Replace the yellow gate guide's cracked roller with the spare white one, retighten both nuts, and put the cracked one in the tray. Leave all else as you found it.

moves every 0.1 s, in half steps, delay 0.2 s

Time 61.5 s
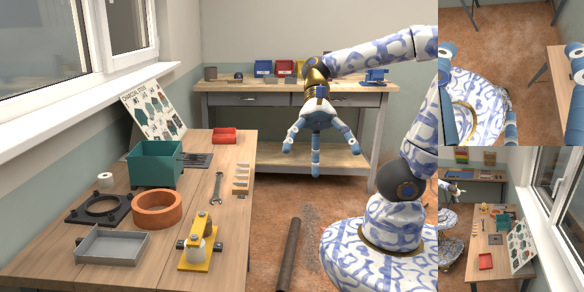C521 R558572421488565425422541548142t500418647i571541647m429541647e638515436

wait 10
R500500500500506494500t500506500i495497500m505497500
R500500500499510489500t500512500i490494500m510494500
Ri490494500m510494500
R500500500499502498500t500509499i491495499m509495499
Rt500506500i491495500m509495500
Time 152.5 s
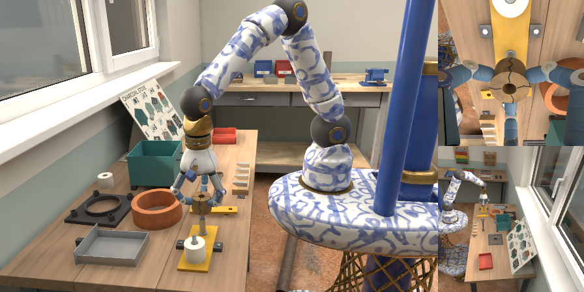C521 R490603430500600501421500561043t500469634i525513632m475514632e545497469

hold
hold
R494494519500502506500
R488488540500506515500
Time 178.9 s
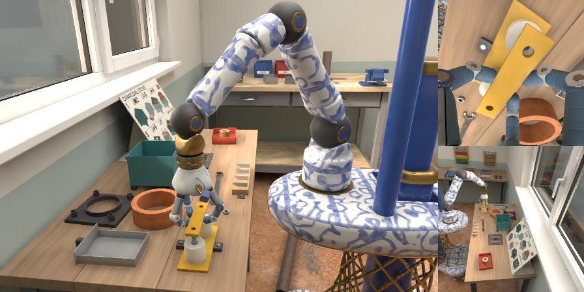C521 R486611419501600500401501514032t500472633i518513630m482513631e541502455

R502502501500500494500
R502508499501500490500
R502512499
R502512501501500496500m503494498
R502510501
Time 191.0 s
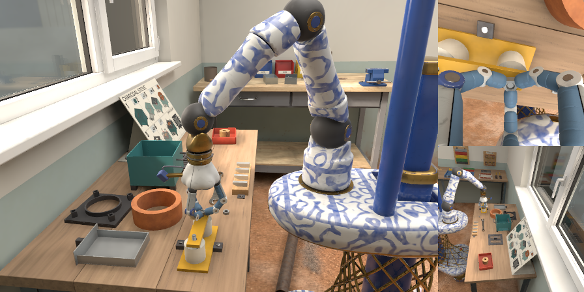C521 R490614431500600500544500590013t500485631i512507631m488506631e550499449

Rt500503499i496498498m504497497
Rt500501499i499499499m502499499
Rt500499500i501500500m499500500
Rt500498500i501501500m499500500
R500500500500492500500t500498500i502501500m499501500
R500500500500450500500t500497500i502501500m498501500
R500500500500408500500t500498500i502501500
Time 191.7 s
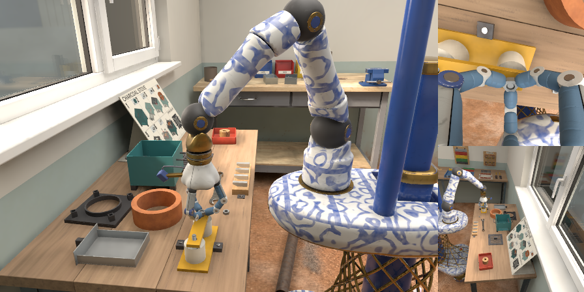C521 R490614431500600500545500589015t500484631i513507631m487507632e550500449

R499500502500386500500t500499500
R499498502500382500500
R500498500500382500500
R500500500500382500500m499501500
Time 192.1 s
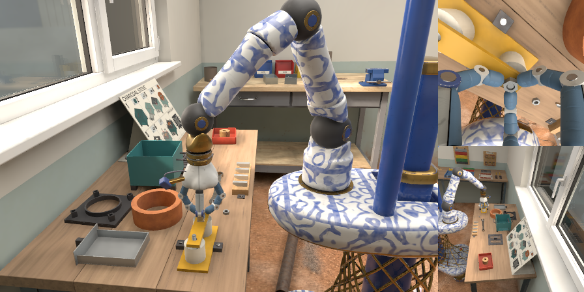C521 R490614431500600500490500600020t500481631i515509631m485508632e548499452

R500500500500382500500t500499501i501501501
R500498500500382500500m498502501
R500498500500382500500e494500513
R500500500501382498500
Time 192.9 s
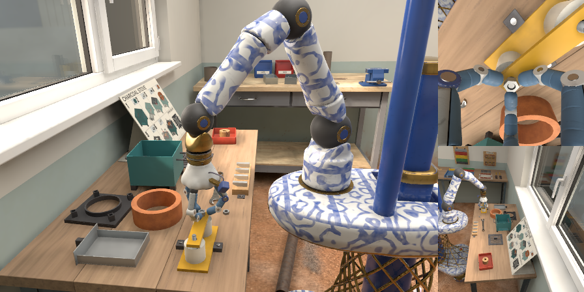C521 R490614431501600500404501473023t500481632i516509632m483510633e545499459

R500500500500382500500
R500500500500382500500
R500500500500382500500
R500500500500380500500
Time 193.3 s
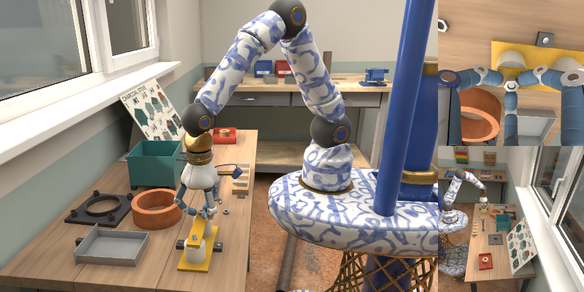C521 R490614431500600500459500409023t500481632i516509632m483510633e543499464

R500498500500382500500
R502498501500382500500
R500500500500382500500
R499500502500382500500
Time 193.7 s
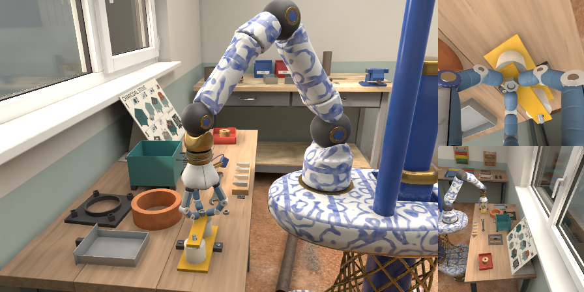C521 R490614431500600500543500410023t500480632i516509632m483510633e541500468

R500500500500382500500
R500498500500390500500
R500498500500430500500
R499500502500474500500
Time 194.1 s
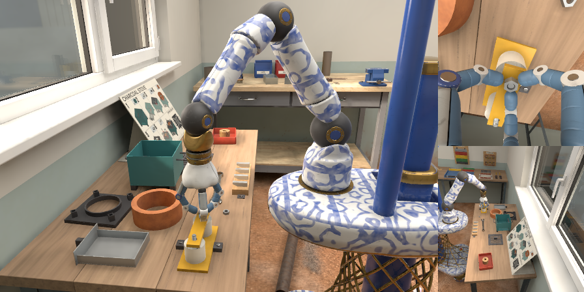C521 R490614431501600500597500475023t500480632i516509632m483510633e538501474

hold
hold
Rt500503500i498499500m502499500
R501500498500500500500t500505500i496498500m504498500
hold
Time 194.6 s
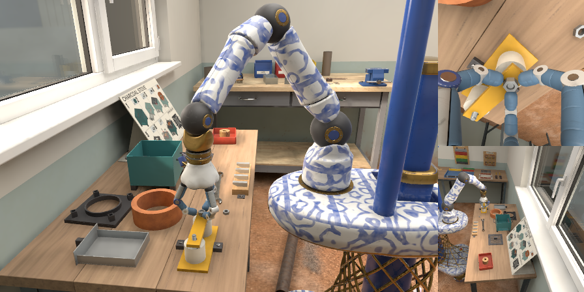C521 R490614431501600500600499506023t500480632i516509632m483510633e536502476

R500500500500506500500t500504500i496498500m504497500
R502500501500546500500t500499500i496498500m504497500
R502500501500592500500t500499500i499499499m501499499
R500500500500616500500t500502499i497498498m504498497
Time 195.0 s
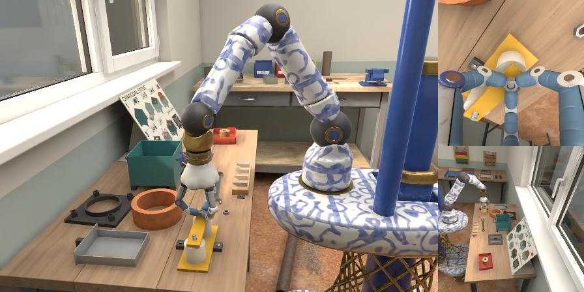C521 R490614431501600500600499505015t500485632i513508633m486508633e536502476

R500500500500620500500t500505497i494497495m506497495
R500498500500618500500t500506497m507496495
R500498500500618500500
R500498500500618500500
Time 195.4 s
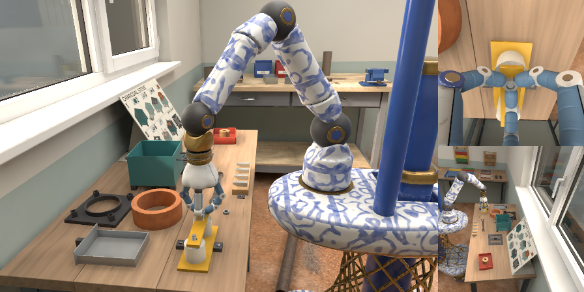C521 R490614431501600500575500434014t500485632i513507632m487508632e539500471

R500498500500618500500i494497496
R500498500500618500500m505495496
R499498502500618500500
R499498502500618500500
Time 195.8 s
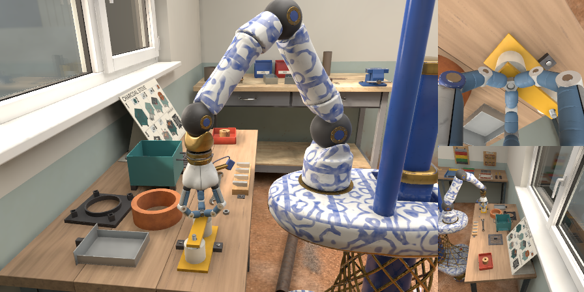C521 R490614431500600500488500401013t500485632i512507632m488508632e542499465

R499498502500620500500
R500498500500620500500
R500498500500618500500
R499498502500618500500
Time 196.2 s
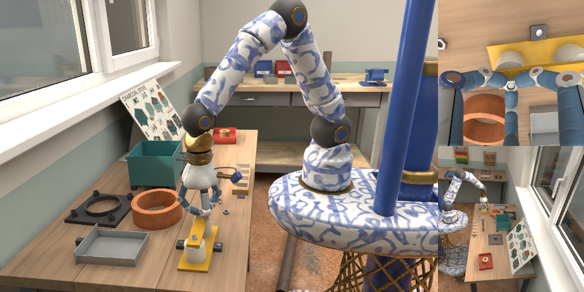C521 R490614431500600500416501446013t500486632i512507632m488508632e544499461

R501498502500618500500
R501498502500618500500
R502498501499620502500
R502498501499620502500
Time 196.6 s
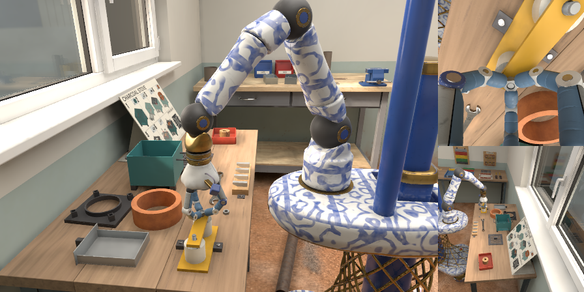C521 R490614431501600501402501519013t500486632i513507632m488507632e546499458

R502498501500618500500
R501498502500618500500
R502498501500618500500
R502498501500618500500
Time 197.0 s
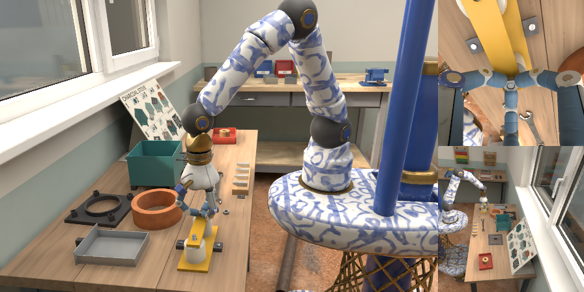C521 R490614431501600500462500592013t500485632i513507632m488507632e548499453

R500498500500610500500e512504474
R500498500500570500500
R502498501500526500500
hold
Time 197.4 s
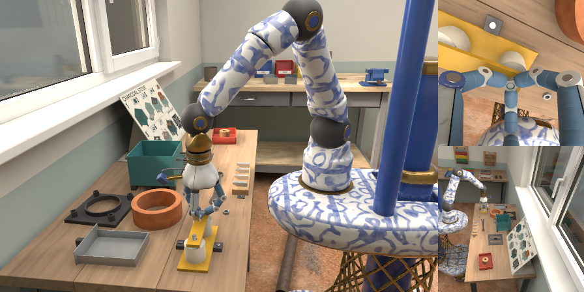C521 R490614431501600500534500594013t500485632i512507632m488507632e550500449

hold
Rt500502498i497499498m502497498
Rt500499500i499500500m501500500
Ri501500500m499501500
R500498500500492500500t500499500i501501500m499501500
R500500500500452500500t500498500i502501500m498501500
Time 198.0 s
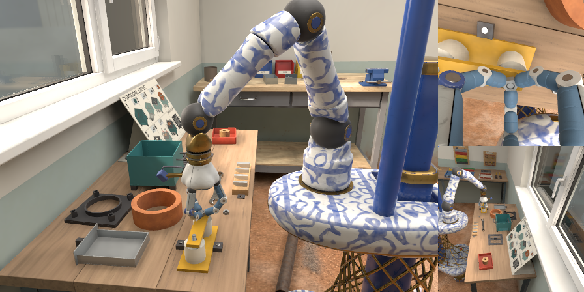C521 R490614431501600500545500589015t500484632i513507632m487507633e550500448

R500500500500408500500t500497500i502502500m497501500
R500500500500386500500i503501500m497501500
R500500500500382500500
R500500500500382500500m499501500
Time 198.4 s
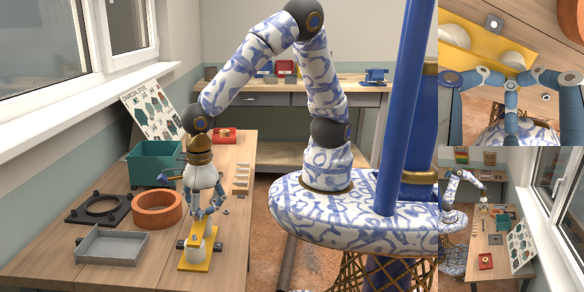C521 R490614431501600500501500600020t500482633i515508633m485509633e549499451

R500498500500382500500i501501500
R500498500500382500500
R499500502500382500500i500501500
R499500502498382499500
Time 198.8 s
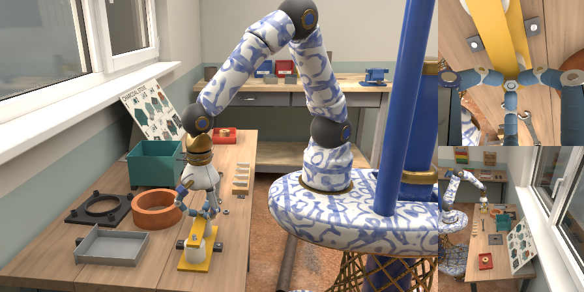C521 R490614431501600501432500573022t500481632i517509633m483509633e547499454

R500500500498382499500
R500500500500382500500
R500500500500382500500
R500498500500382500500
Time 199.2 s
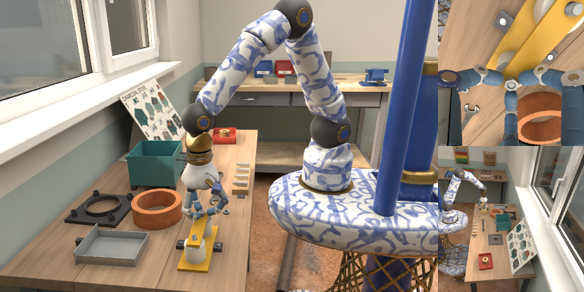C521 R490614431500600500401500484023t500481632i517510633m483510633e545499460

R500498500500382500500
R500500500500382500500
R500500500500382500500
R500500500500382500500
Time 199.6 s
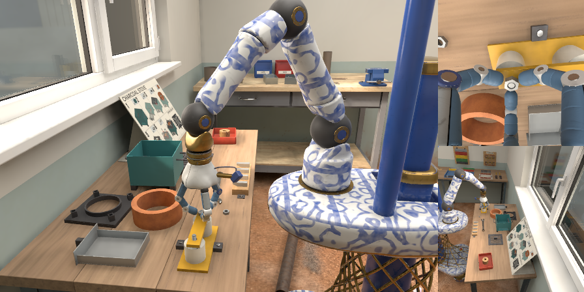C521 R490614431500600500440500420023t500481632i517510633m483510633e543499463

R500500500502382501500
R500500500500382500500
R500500500500382500500
R500500500500382500500
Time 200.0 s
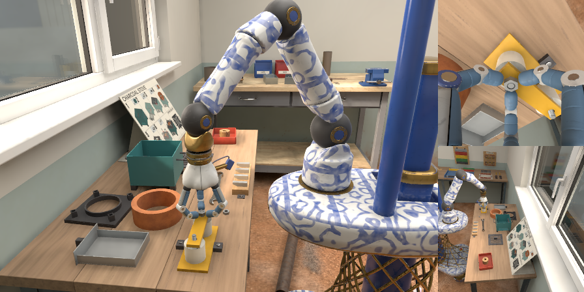C521 R490614431500600500523500403023t500481632i517510633m483510633e541500467

R502500501500382500500
R502500501500382500500e490506520
R500500500500390500500
R500500500500430500500
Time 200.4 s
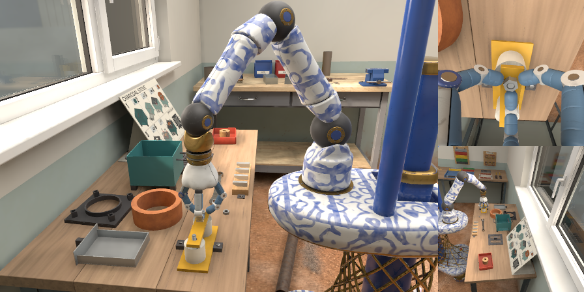C521 R490614431501600500589500455023t500481632i517510633m483510633e538501472

R499500502500474500500
R500498500
hold
R500500500500500500500t500503500i497499500m503498500
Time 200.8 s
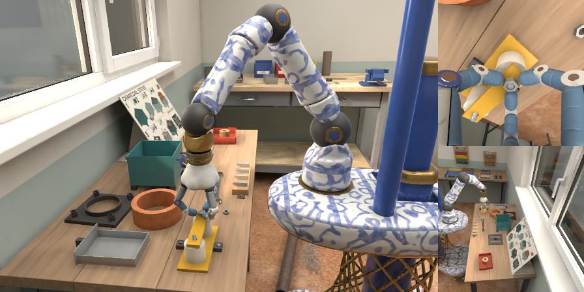C521 R490614431501600500600499506023t500481632i517510633m483510633e537502475

R500500500500494500500t500505500i496498500m504497500
R500500500500488500500i496497500m504497500
R500500500500486500500t500504500i496497500m505497500
R500500500500494500500t500499500i496497500m501500500
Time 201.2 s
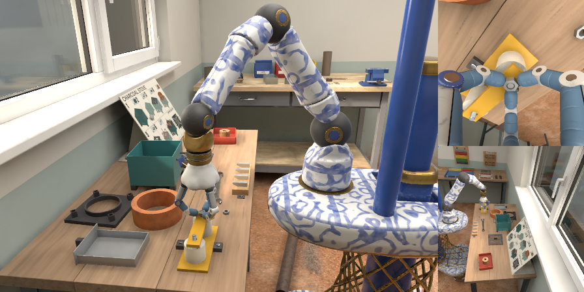C521 R490614431501600500600499509017t500484633i514509633m486508633e536502475

R500500500500538500500t500500499i498499498m502499498
R500500500500584500500t500503497i496498496m505498496
R500500500500606500500t500505497i494497495m507496495
R500500500500610500500t500505497i493497495m507495495
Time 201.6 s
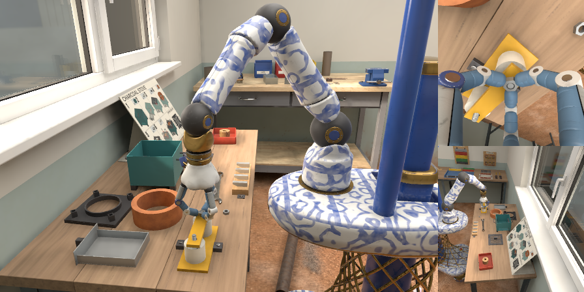C521 R490614431501600500600499494015t500484633i513507633m487508633e537502475

R500498500500612500500
R500498500500612500500
R500498500500612500500
R500498500500612500500
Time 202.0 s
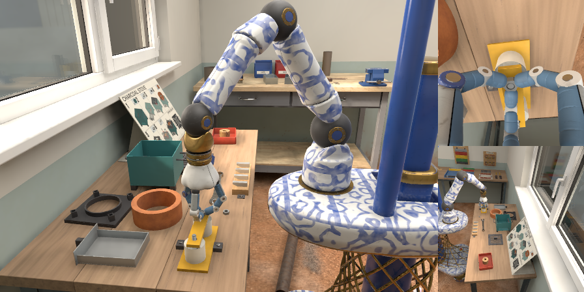C521 R490614431501600500564500423013t500485632i513507632m488507632e539500470

R500498500500610500500
R500498500500610500500
R500498500500612500500
R499498502500612500500
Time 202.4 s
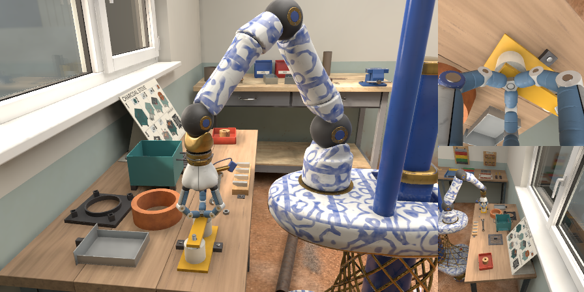C521 R490614430500600500488500401013t500485632i513507632m488507632e542499466

R502498501500610500500
R502498501500610500500
R502498501500612500500
R502498501500612500500
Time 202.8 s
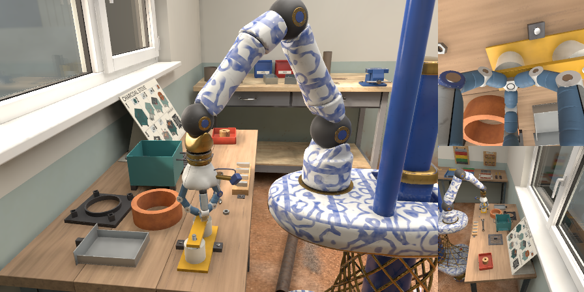C521 R490614430500600500419500441013t500485632i512507632m488507632e544499462

R500498500500612500500t500504498m506494495
R500498500500612500500
R502498501500612500500
R502498501500612500500
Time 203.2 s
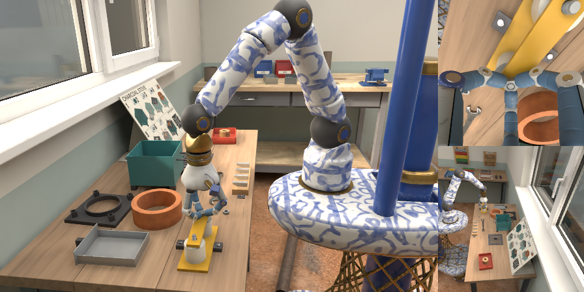C521 R490614431501600500402501520013t500485632i512507632m487507632e545499458

R502498501500612500500
R502498501499610502500
R502498501499610502500
R502498501500612500500
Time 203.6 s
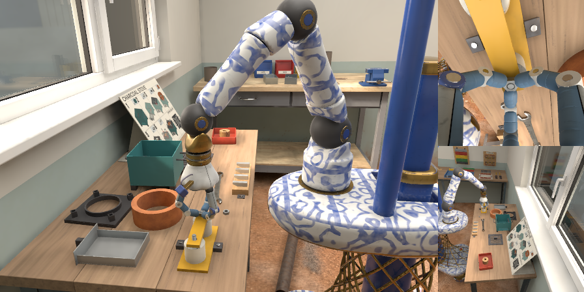C521 R490614431501600500448500585013t500485632i512507632m487507632e547499454

R502498501500612500500
R500498500500604500500
R500498500500566500500
hold
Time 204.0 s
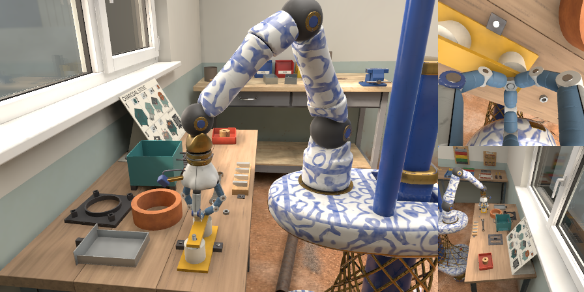C521 R490614431500600500527500596013t500485632i512507632m487506632e549499450

Rt500503498i495498497m505496496
Ri496499498m504496497
R500498500500500500500
hold
Rt500501499i498499498m502498498
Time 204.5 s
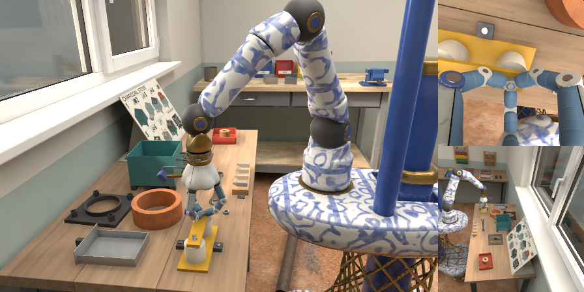C521 R490614431500600500545500589013t500485632i512507632m487507632e550500449

Rt500499500i500499500m501500500
Ri501500500m499500500
Rt500498500i501501500m499501500
R500500500500474500500t500498500i502501500m498501500
R502500501502426501500t500497499i503502499m498501499
R500500500502394501500t500498500m498501500
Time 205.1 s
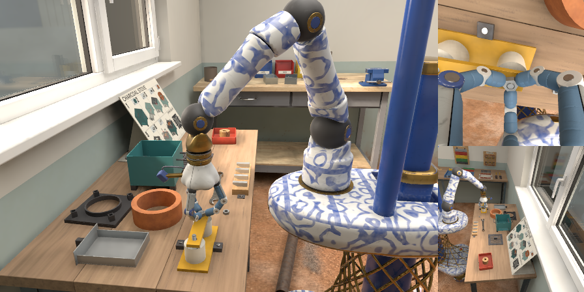C521 R490614431500600500545500589016t500484632i514507633m486507633e550500449

R500498500500384500500i502501500m498501500
R500500500500382500500m498501500
R500500500500382500500i501501501m499501500
R500500500501382498500
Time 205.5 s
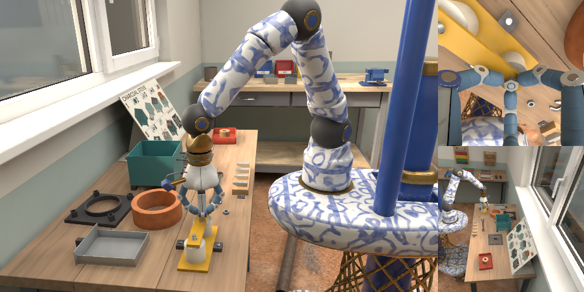C521 R490614431500600500480500598021t500481632i516509632m484508633e548499452

R499498502501382498500m500501500
R499498502500382500500
R500500500500382500500t500499500
R500500500500382500500
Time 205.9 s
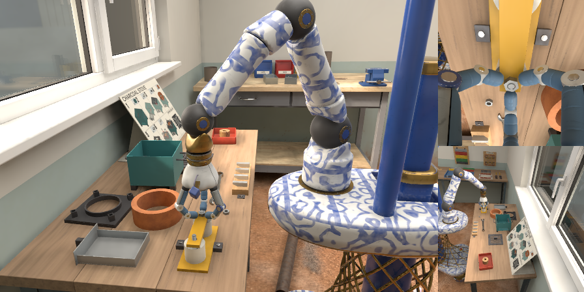C521 R490614431501600501412500547023t500481632i517510633m483509633e546499456

R500500500500382500500
R500500500500382500500
R502500501501382498500e492502512
R500500500501382498500
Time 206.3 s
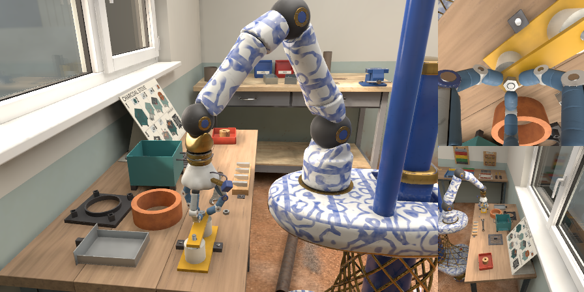C521 R490614431500600500407500463024t500480632i517510633m483510633e544499461

R500500500500382500500
R500500500500382500500
R500500500500382500500
R500498500500382500500
